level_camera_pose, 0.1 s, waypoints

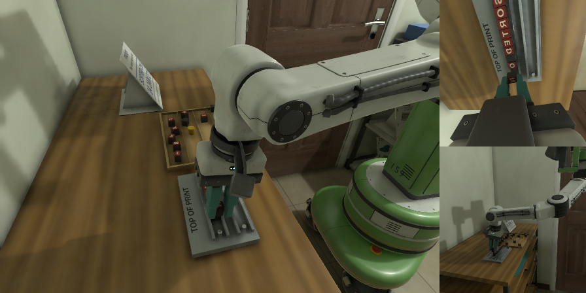R 1 341 291, -15 99 -3, 96 15 24, 19. Base. Camera 412, 0 59 81, 100 0 0
R500585323485599497596515524019 B500500500

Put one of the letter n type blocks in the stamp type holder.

R500585322485599496596516524000 B501501500
